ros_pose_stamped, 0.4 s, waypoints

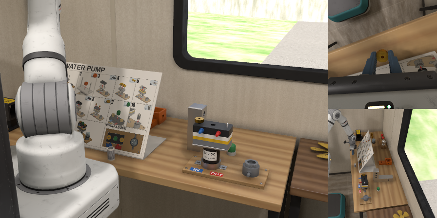R 411 286 41, 0 0 -100, 22 98 0, 24. Base. Camera -508 -542 566, 85 40 -33, 43 -90 1
pose: {position: {x: 0.4106, y: 0.2862, z: 0.0407}, orientation: {x: -0.109, y: -0.994, z: -0.001, w: 0.001}}
gripper: {position: 0.0243}
base: {forward: 0.0000, left: 0.0000, turn_left: 0.000}

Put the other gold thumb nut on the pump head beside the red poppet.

pose: {position: {x: 0.4480, y: 0.1983, z: 0.1443}, orientation: {x: 0.096, y: -0.995, z: 0.001, w: 0.001}}
gripper: {position: 0.0153}
base: {forward: -0.0002, left: 0.0000, turn_left: 0.000}
